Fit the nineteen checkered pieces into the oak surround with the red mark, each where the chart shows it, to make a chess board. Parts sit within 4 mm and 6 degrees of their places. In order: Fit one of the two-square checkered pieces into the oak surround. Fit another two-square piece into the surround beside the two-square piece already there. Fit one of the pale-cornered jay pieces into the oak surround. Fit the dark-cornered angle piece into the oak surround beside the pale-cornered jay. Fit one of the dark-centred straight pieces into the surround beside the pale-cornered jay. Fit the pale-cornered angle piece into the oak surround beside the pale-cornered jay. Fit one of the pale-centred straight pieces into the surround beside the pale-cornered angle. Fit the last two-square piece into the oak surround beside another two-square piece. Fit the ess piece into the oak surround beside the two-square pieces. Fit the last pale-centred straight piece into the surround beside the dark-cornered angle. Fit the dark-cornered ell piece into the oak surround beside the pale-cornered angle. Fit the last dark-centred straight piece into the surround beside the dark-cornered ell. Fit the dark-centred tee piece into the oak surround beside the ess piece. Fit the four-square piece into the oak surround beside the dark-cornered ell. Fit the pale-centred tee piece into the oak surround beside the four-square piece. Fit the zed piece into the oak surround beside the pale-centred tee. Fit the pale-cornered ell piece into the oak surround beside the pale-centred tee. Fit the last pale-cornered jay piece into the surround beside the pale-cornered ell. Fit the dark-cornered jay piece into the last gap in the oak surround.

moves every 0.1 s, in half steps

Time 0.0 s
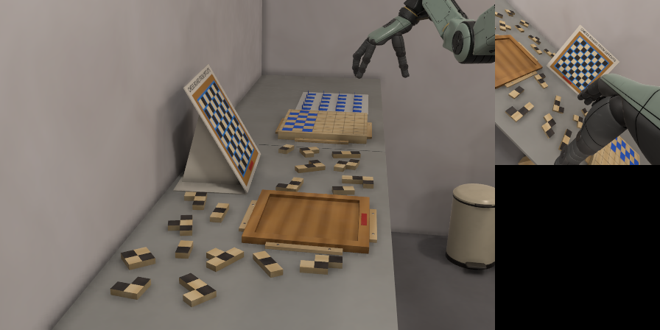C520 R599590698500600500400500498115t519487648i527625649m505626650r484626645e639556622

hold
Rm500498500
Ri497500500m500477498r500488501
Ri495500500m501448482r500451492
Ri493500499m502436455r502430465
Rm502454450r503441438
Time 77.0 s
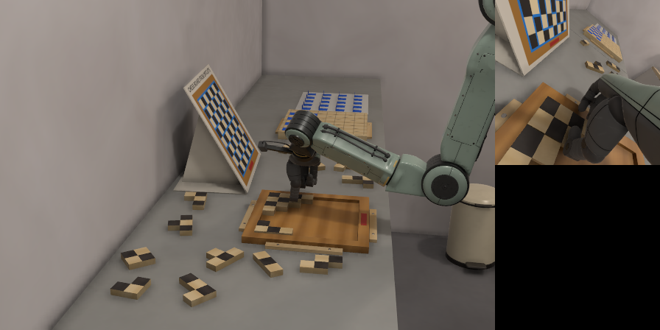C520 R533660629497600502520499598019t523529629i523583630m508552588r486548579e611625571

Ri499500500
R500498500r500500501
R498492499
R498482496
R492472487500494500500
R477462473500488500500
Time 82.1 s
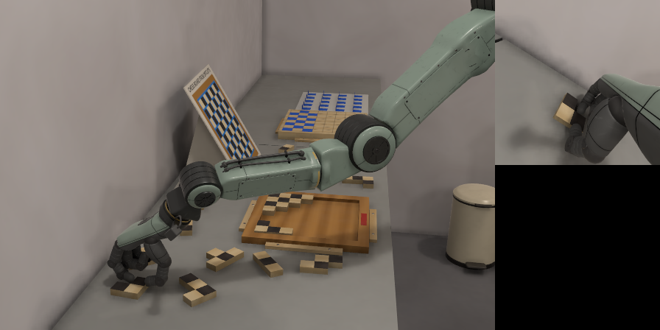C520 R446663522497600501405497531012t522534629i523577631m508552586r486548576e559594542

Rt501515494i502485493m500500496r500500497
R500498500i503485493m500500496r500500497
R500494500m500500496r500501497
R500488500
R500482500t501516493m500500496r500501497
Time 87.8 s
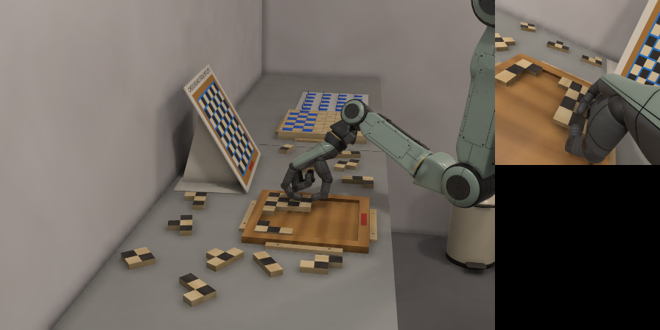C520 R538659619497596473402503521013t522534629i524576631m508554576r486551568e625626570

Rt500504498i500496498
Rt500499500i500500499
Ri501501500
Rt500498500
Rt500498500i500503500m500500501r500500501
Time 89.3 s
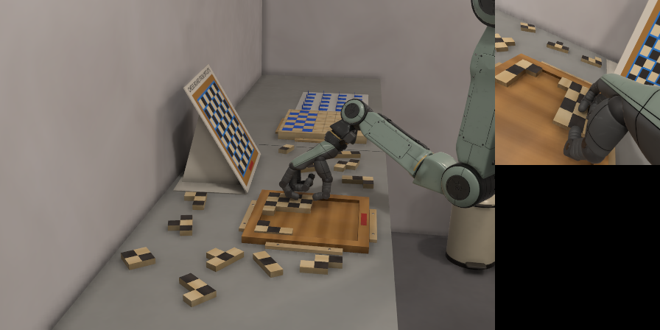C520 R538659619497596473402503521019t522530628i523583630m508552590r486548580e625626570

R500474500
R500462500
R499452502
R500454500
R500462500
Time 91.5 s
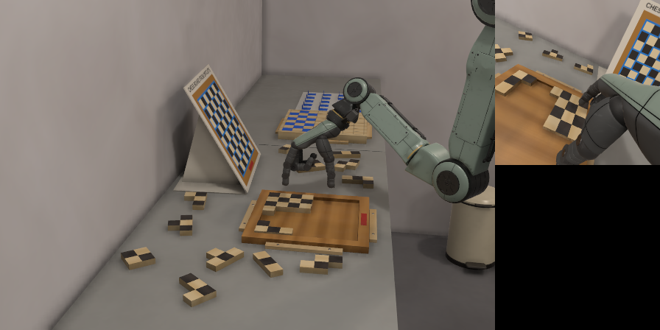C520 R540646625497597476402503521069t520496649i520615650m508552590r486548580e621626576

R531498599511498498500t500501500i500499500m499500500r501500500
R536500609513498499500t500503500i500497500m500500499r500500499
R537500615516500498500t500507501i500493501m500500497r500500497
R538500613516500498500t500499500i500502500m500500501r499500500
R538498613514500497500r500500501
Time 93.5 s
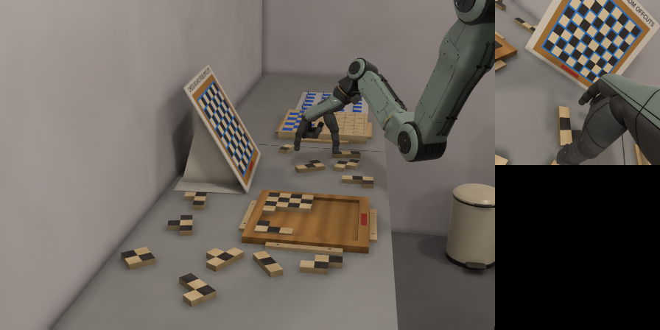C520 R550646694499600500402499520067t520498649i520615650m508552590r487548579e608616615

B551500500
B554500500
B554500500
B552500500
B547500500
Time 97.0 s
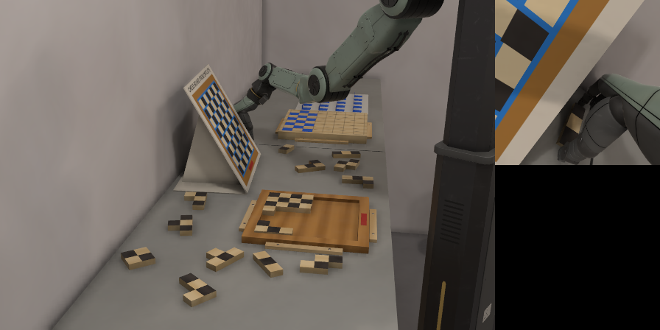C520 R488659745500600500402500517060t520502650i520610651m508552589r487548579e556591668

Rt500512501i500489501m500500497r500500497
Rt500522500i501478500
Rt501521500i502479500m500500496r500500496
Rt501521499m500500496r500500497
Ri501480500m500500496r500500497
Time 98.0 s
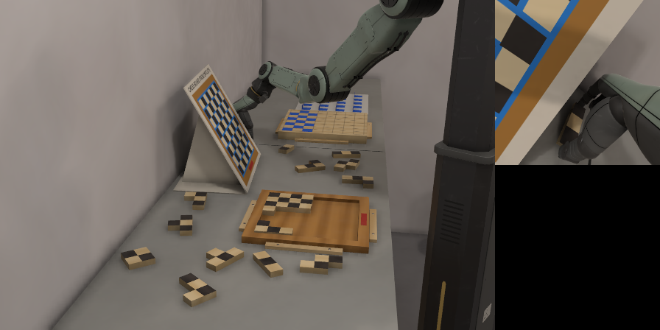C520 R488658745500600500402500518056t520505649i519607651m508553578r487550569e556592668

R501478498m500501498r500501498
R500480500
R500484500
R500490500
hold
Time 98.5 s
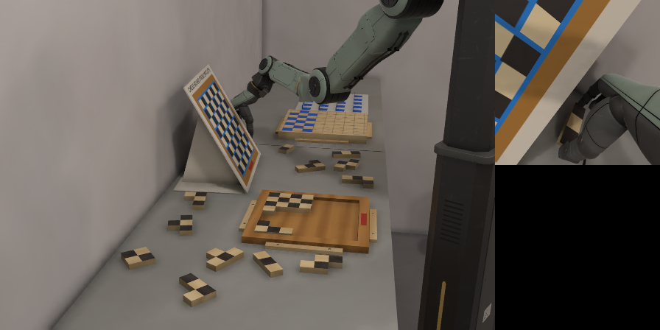C520 R488653745500600500402500517057t520505649i519607651m508554576r487551568e557592667

hold
R500488500t500516500i501485500r500501499
R500476500t500505500i500495500r500501500
R500468500t500499500i500501500r500499500
R500470500499500502500r500499501
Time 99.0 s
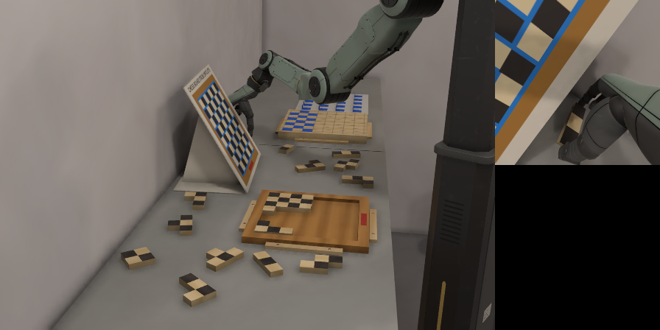C520 R488648745500600500402500517059t520503649i519609650m508554576r487551568e557592667

hold
R501500503
R499506502t500499500i500501500
Rt500498500
Ri500502500
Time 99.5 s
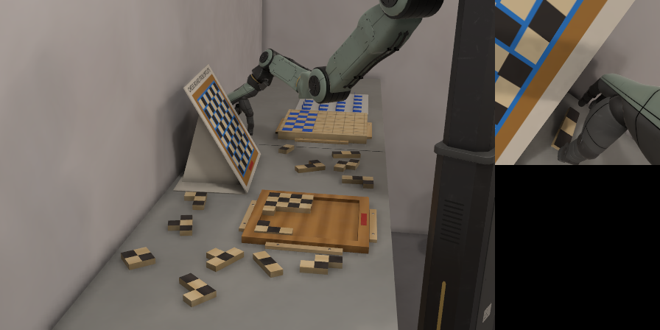C520 R488648745499600499402500517062t520501649i519611651m508554576r487551568e557592668

Rt500497500m500499504r500499503
Ri500502500m500500507r500499506
Rt500498500i500502500m500500507r500499507
Rm500500507r500499507
Rt500499500m500499506r500499505
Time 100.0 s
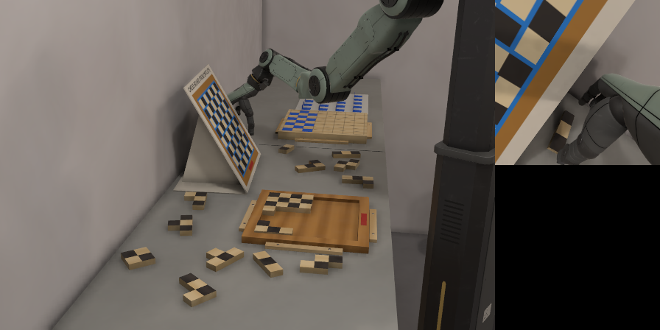C520 R488648745499600500402499517066t520498649i519614651m508553586r487549577e557592668

R500502500i500501500
R500520500501496498500m500500503r500500502
R500538500501494498500
R500546500
R501540503i501501500
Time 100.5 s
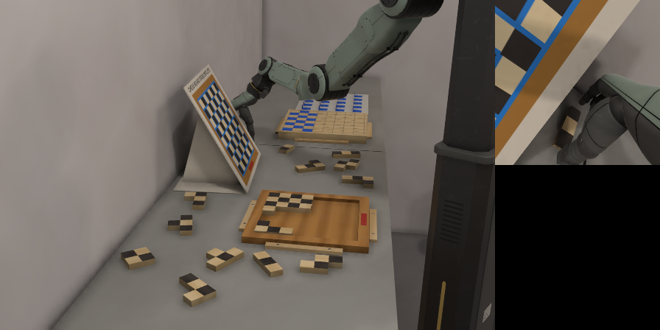C520 R488655745500600500401500515067t519498649i519615650m508553590r487549580e556590669

R502528501i501500500
R501518498t500505501i500496501m500500499r500500499
Rt500500499i500501500m499500500r500499500
R498504499t500501499i500498499m499500500r500499500
Rt500503500i500497500m500500499r500500499
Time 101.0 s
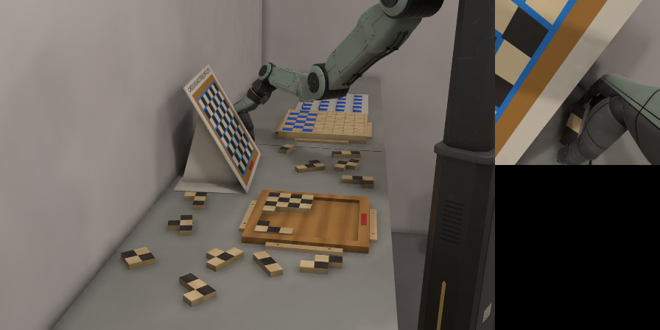C520 R488660745500600500401500515064t520500648i520613650m507553589r487548580e556590669

Rt500501500i500502499m501500500r500501500
Rt500504500i500501499
Rt500504500i500498500r500500501
Rt500504500i500495500
Rt500505500i500494500
Rt500502500i500498500
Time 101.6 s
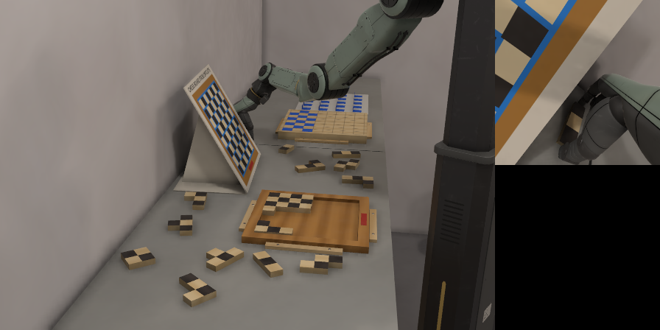C520 R488659745500600500401500515058t520504649i520611650m508553589r487548580e556590669

Rt500511500i500491501m500500498r500500498
Rt501520500i501481501m500500496r500500496
Rt501524499i502476500
Rm500500496r500500496
Rt501525499i502475500m500500496r500500497
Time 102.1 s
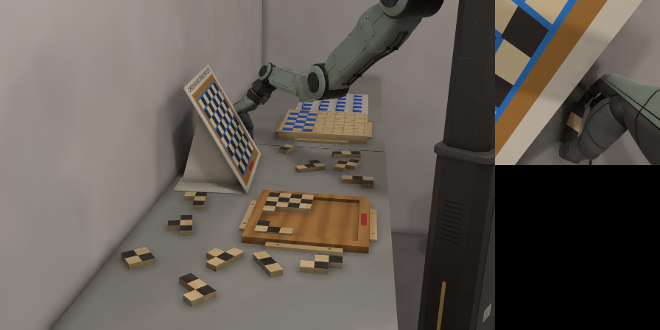C520 R488660745500600500401500515055t520507649i520609650m508553585r487548576e556590669

R500498500m500500496r500500497
R500494500m500500496r500501497
R500488500
R501482498t501525498m500500496r500501497
R501478498
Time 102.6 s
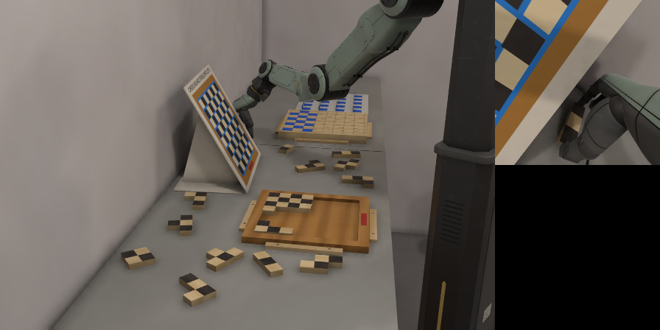C520 R488656745500600500401500515055t520507649i520609650m508553578r487550570e556591669

R500478500m500501497r500501497
R500482500500498500500
R500492500
Rr500501499
hold
hold
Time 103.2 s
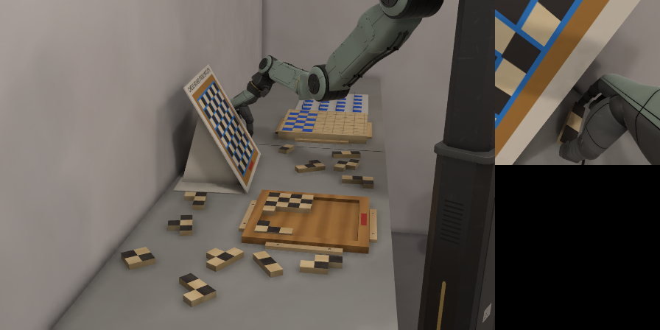C520 R488654745500600500401500514056t520507649i520609650m508554576r487551568e556591669

R503486499
R508474498500502500500
R525468490500508500500
R541470481500514500500
R558478473500518500500
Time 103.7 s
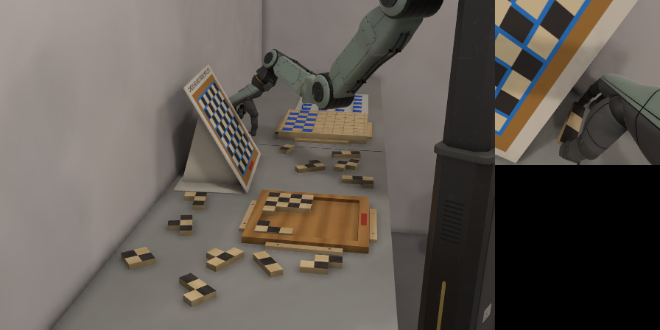C520 R492648744500600500402500518055t520507649i520609650m508554576r487551568e560597664

R571490468498520499500
R576500464498522499500
R577502455498524499500
R578502446498524499500
R574502431498522499500
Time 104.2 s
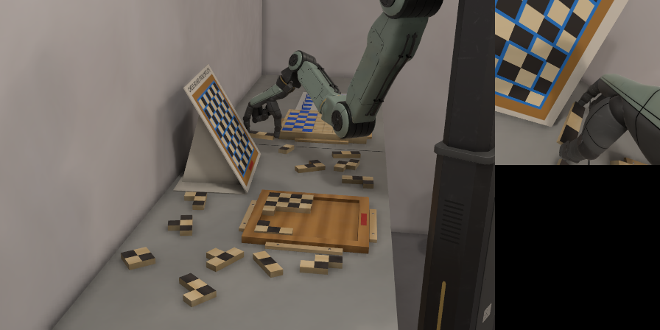C520 R514646732500600501409499541055t520507649i520609650m508554576r487551568e572613647

R560502412498520499500
R546502396498518499500
R530502384498516499500
R519502376497512498500
R515504374498510496500
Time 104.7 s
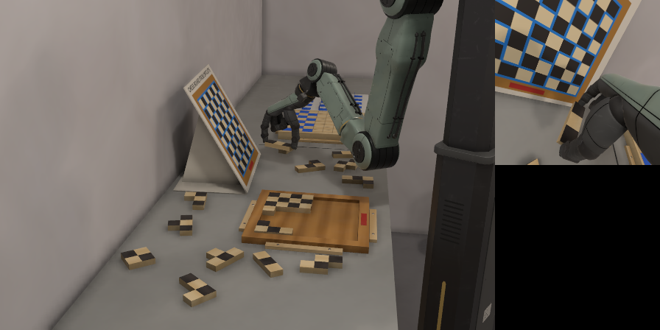C520 R526646704500600501417499555055t520507649i520609650m508554576r487551568e582625618

R515512378498510499500
R513530396498510499500
R510544418498508499500
R507542449
R503530478
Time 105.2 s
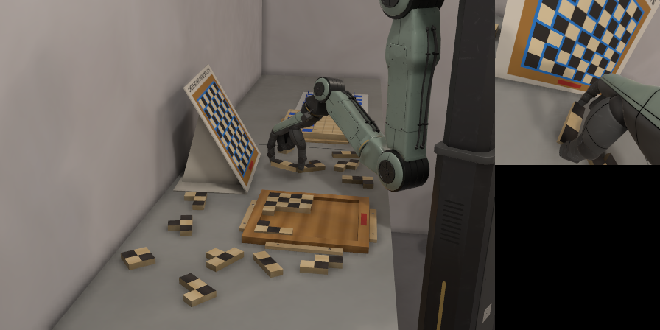C520 R529653679501600501421500562055t520507649i520609650m508554576r487551568e593626592

R500516493497500501500t502524499
hold
hold
R500508500
R500518500
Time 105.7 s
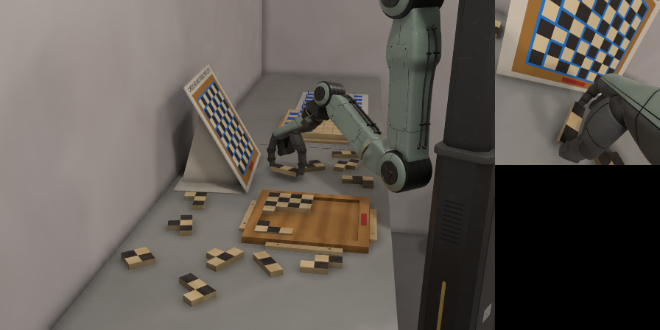C520 R529656678500600500421500562056t520507649i520609650m508554576r487551568e594626591

R500518500
R500514500
R500508500
R500504500
hold
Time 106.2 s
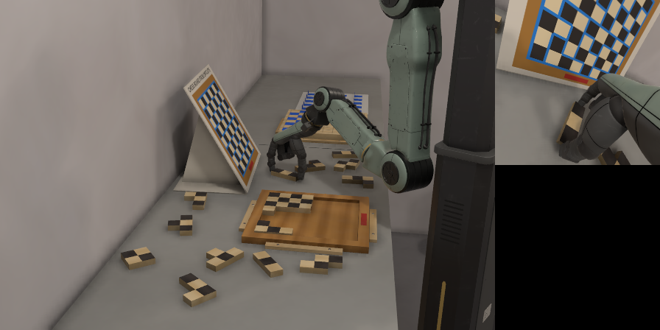C520 R529659678500600500421500562056t520507649i520609650m508554576r487551568e594626590

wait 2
Rt501512500i500487501
Rt500499500i500499500
Ri500501500
hold
Rt500501500i500501500
Rt500499500i500501500
Rt500496500i500504500
Rt500495500
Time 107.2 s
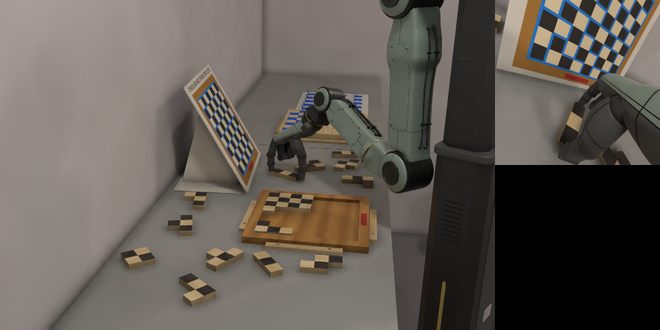C520 R529659678500600500421500562063t520502649i520614650m508554576r487551568e594626590

Ri500502500m500499503r500499503
Rt500497500i500499500m500500507r500499506
Ri500498500m500500507r500499506
Rm500500507r500499507
Rm500499506r500499506
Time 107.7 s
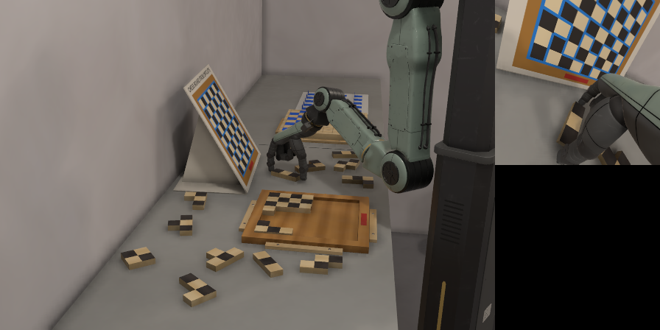C520 R529659678500600500421500562066t520498649i520613650m508553585r487549576e594626590

Rm500499505r500499505
R500492500
R501480498
R500466500m500500501
R500454500
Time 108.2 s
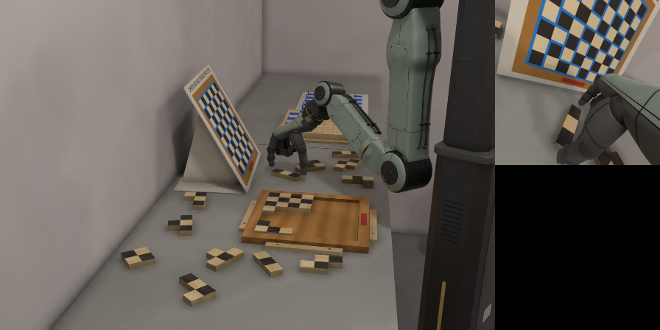C520 R529654678500600500421500562065t520498649i520613650m508552589r487549579e594626591

R500452500
R499456502
R500470500
hold
R500498500
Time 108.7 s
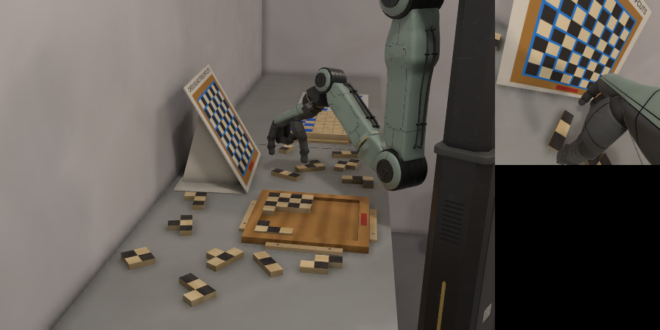C520 R529646678500600500421500562065t520498649i520613650m508552590r487549579e592627595

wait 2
Ri500501500
Rt500497500i500504500
Rt500493500i500508500
Rt500491499i500509499
Rt500492499i500507499
hold
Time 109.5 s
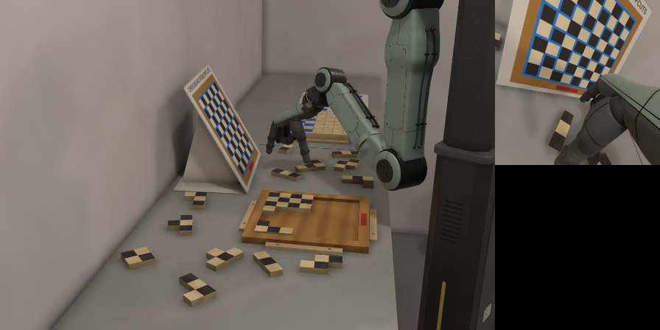C520 R529646678500600500421500562081t520488648i520624649m508552590r487549579e592627595

hold
hold
hold
R500498500
R500490500e500490500
R500476500e500474500
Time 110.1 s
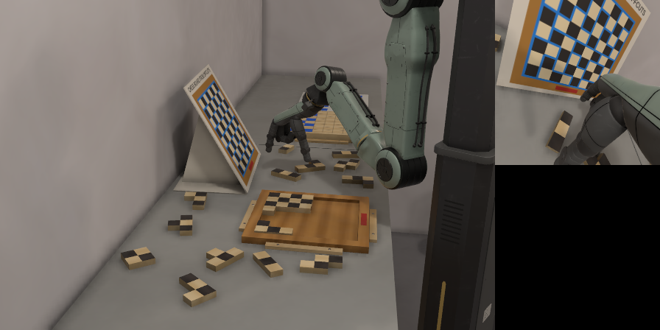C520 R529644678500600500421500562083t520487647i520625648m508552590r487549579e592626595

R500462500e500462500
R500450500e498458503
R500448500e497458505
R500454500e499460502
R500460500e500460500
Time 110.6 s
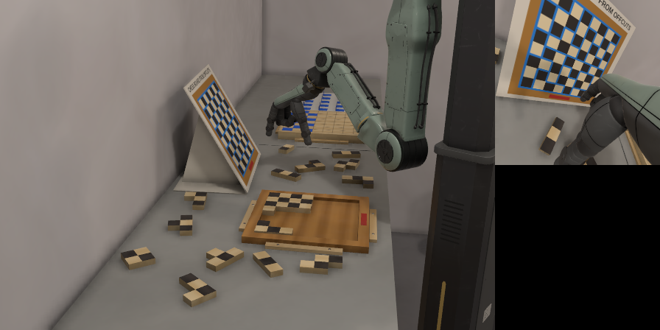C520 R529631678500600500421500562083t520487647i520625648m508552590r487549579e591615596

R500460500e500460500
R500460500e500460500
R500462500e501460498
R500462500e501460498
R500466500e502460497
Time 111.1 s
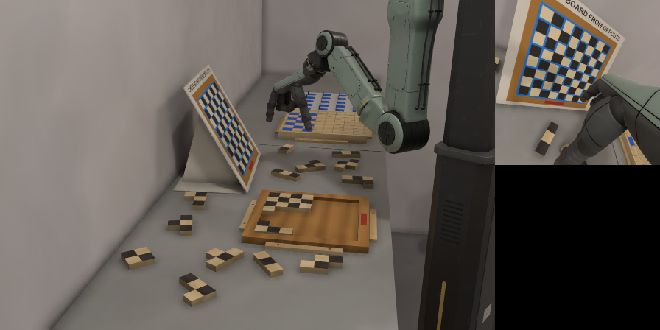C520 R529620678500600500421500562083t520487647i520625648m508552590r487549579e592604596

R500478500e504464493
hold
hold
hold
hold
hold
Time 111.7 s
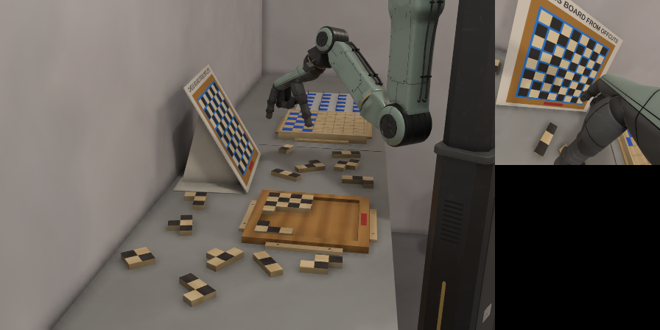C520 R529619678500600500421500562083t520487647i520625648m508552590r487549579e592599595

R500498500500492500500t500505501i500495501
R498498499500482500500t500509501i500490502
R500500500500468500500t500511501i500488502
R500500500500454500500t500511500i500488500
R499502502501442503500t499510500i500489500
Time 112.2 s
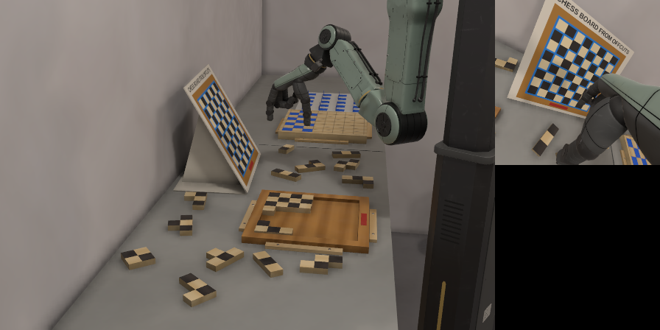C520 R529618678500600501409500541064t520499649i520611650m508552590r487549579e590599599

R499508502499436502500t499510500i500490499
R499526502499434502500t500509498i500490493
R499548502499432502500t500510492i500489487
R500568500499432502500t502511485i502490484
R500578500499434502500t502510483i502491488
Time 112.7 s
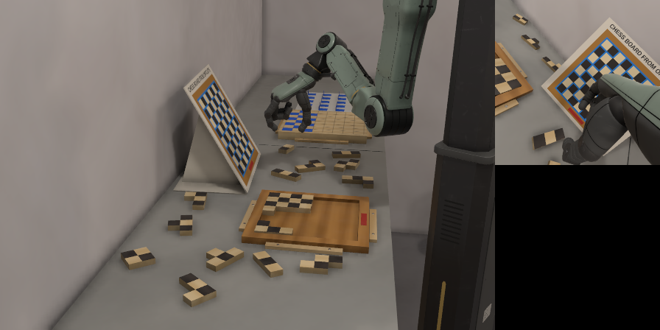C520 R529629678498600500402498478037t520517641i521592637m508552590r487549579e585598612

R498584499499434502500t502508488i501497494
R497584501500434500500t501506494i501497498
R499582502500440500500t500504498i500497499
R500576500500448500500
R500556500500462500500i500498500
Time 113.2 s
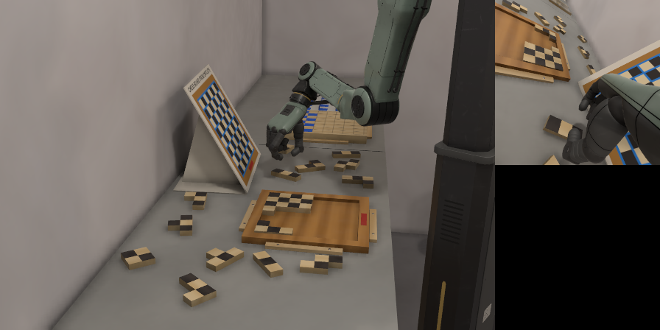C520 R528650678498600498428497431024t522526629i522586630m508552590r487549580e579595625

R500534500500478500500t500503500i500498500
R500514500500490500500t500501500
Rt501505499i501494498m500500498r500500498
Rt500502500i500499500m500501500r500499500
Rt500503499i500497499m500500499
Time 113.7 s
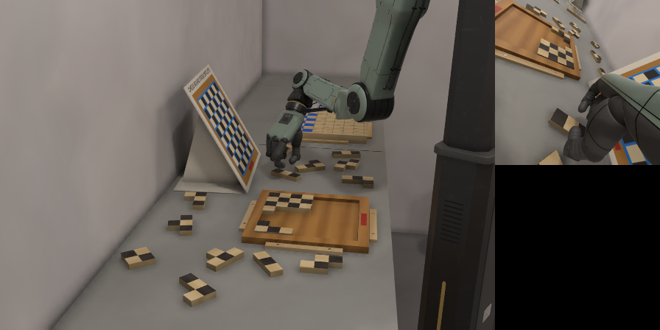C520 R528656678498600497439496421018t522530628i523581629m508552589r487549578e578594628

Rt500500501i500502501m500500501r500500501
hold
hold
R500510500t500499500
R499522502500502500500
R499524502
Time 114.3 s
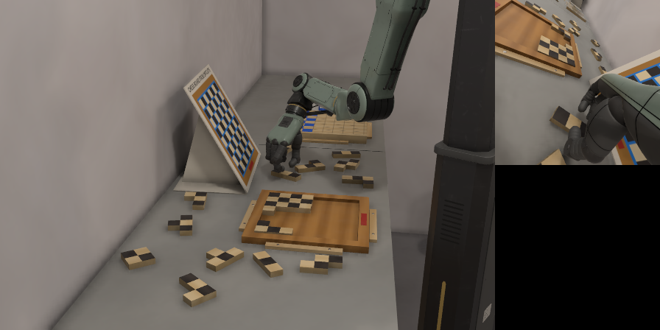C520 R528660678498600497439496421019t522530629i523583630m508552589r487548579e577594628

R500520500t500502500i500498500
R500516500t500503499i500498499
R500510500t500501500i500499500
Rt500502499i500498499
Rt500504499i500495499m500500497r500500497
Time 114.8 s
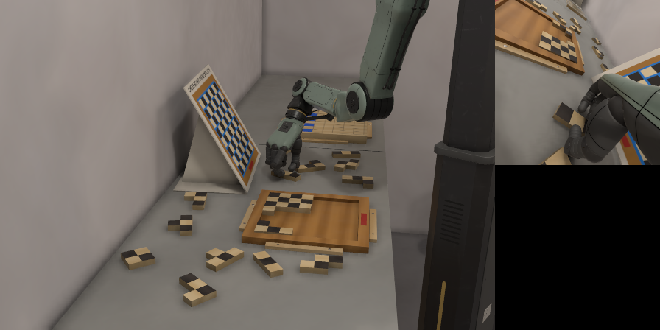C520 R528663678498600497439496421015t522532628i523580630m508552589r487548579e577594629

R500500500t500501500i500498500m499500500r500500501
Rt500503501i500497501m500500501r500500501
Rt500500501i500499500
Rt500503499i500497499m500500499r500500498
Rt500504498i501495498m500500497r500500497
Rm500500496r500500496
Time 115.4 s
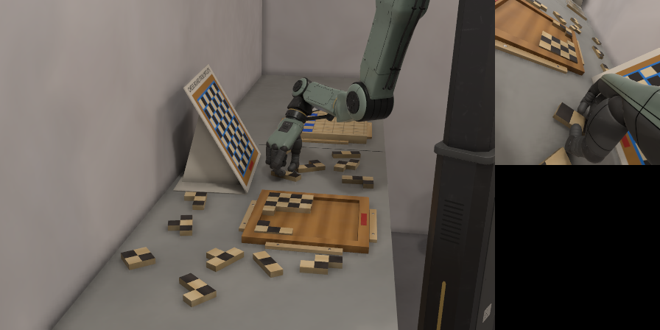C520 R528663678498600497439496421012t522534629i523578630m508552589r487549579e577594629

R500498500t501506498i501494499m500500496r500500497
R500494500i501494498m500500497r500501497
R500488500t501508497i501493497m500500497
R500482500i501492497r500501498
R501478498t500509497m500501498
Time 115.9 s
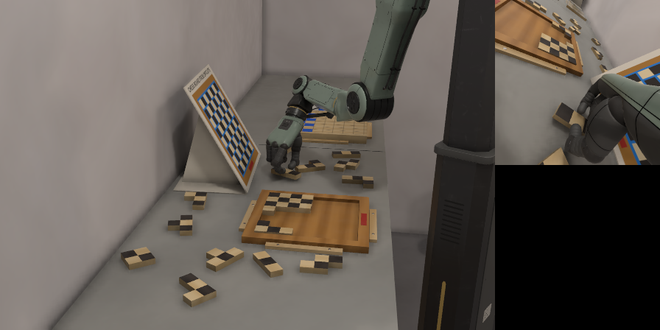C520 R528660678498600497439496421012t523534629i523577631m508552583r487550574e577594628

R501480498t500510496i501491496m500501498r500500498
R500484500
R500490500t501511495i502490495m500500498r500501498
hold
Rt501513495i502489495
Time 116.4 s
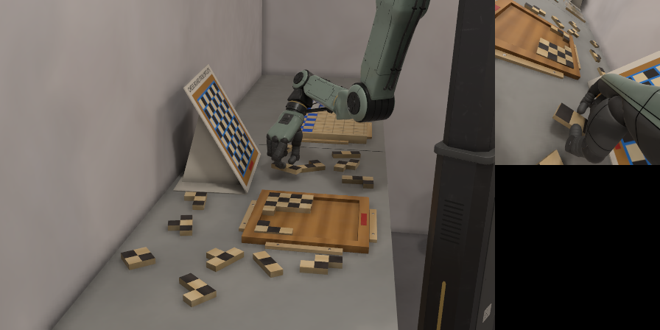C520 R528657678498600497439496421012t522534629i523577631m508553580r487551571e578594628

hold
R498498499t501514494i502488494m500500498r500500499
R493490488500504500500
R487482472500508500500t502515493i503487494r500500498
R479478444500510500500
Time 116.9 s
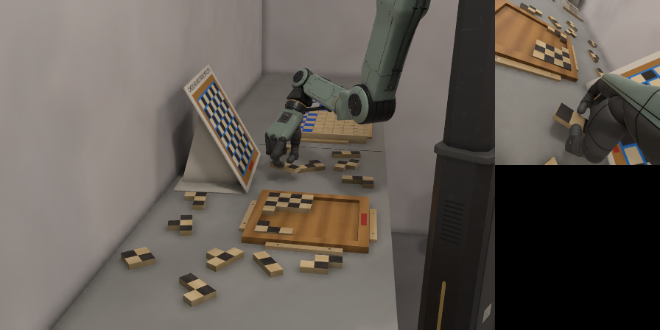C520 R527655675498600497436496423012t522534629i524577631m508553578r487551570e578595625

R475478417500510500500t502516493i503485493m500501499r500501498
R478486395500504500500
R487496381497494501500
R496500378497486501500
R504500381497478501500
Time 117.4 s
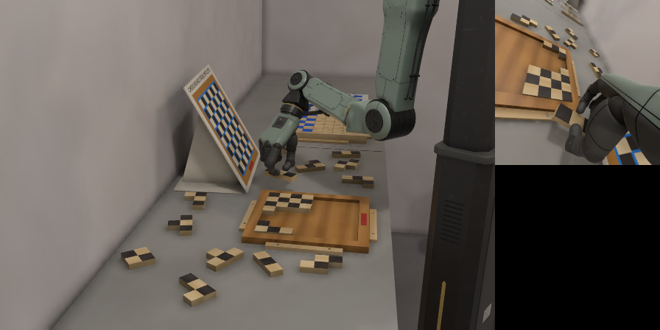C520 R522651650498600497436497424012t522534629i525577631m508554577r487552568e586599604

R510502382497470501500
R514502383497466501500
R518500385497462501500
R519502393497458501500
R517508411497462501500
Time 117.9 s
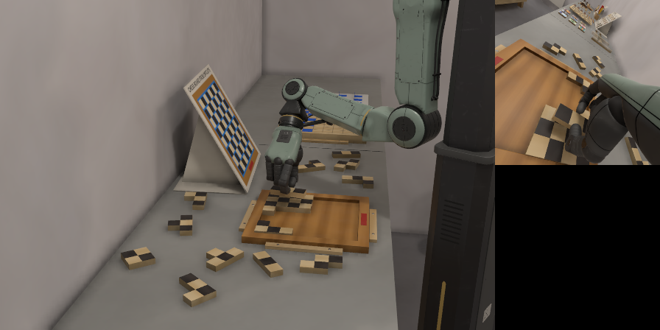C520 R526651615500600497466497406012t522534630i525577631m508554577r487552568e598599592

R514514435497470501500
R507520464497482501500
R503520485
R501512496497498501500
hold
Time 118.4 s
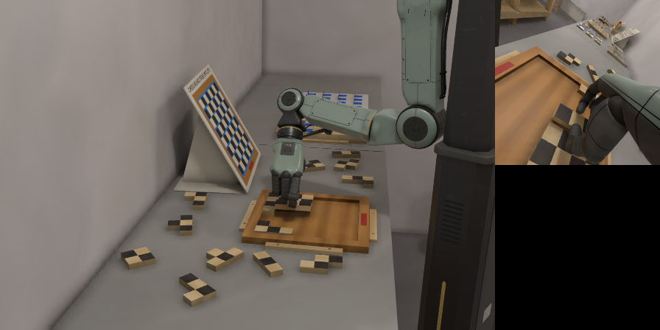C520 R529655605500600496480496402012t522534630i525577631m508554577r487552568e601598591

hold
hold
R500502500500504500500
R499506502501510498500t503516492i501486493m500500499
R499506502
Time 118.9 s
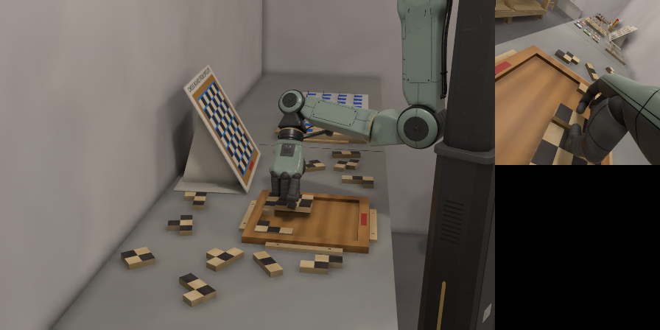C520 R528656605501600496476497403012t523534630i525577631m508554577r487552568e602598591

R500506500
R500506500
R500510500
R500512500
R500514500
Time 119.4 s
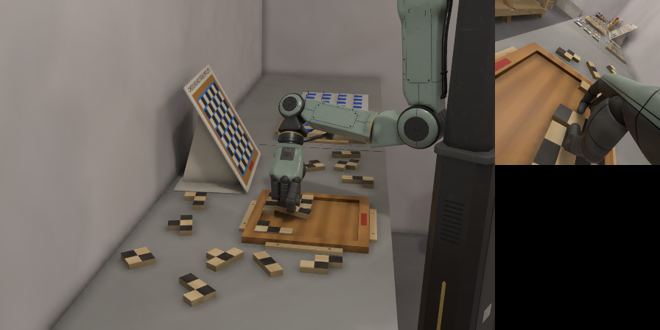C520 R528659605501600496476497403012t524534629i524577631m508554576r487552568e602598591

R498508503
R497504505
R497500505
R498500503500502500500
hold
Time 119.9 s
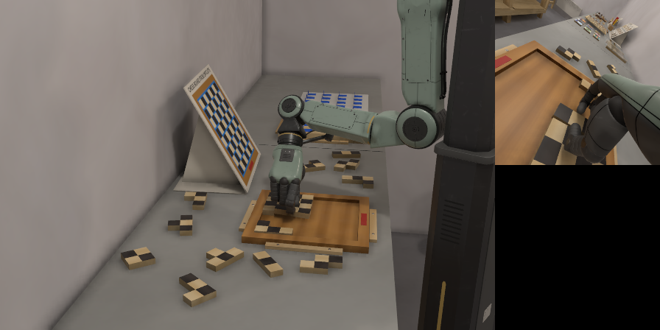C520 R528660606501600496476497403012t524534629i524577631m508554576r487552568e601598591

hold
R496500502
R495500504t501512495i501489495
Rt500504498i500496498
Rt500499500i500501500
hold
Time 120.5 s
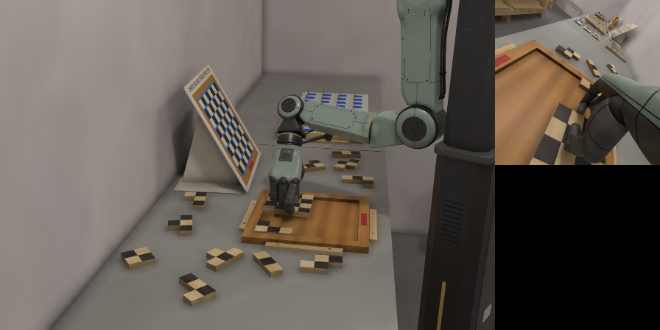C520 R528660606501600496475497403013t524534629i524577631m508554576r487552568e601598591

Rt500499500
Rt500498500i500503500m500499502r500499502
Rt499495500i499506500m500499505r500498505
Rt499496500m500498508r500499506
Rt499498500i499503500m500499509r500499507
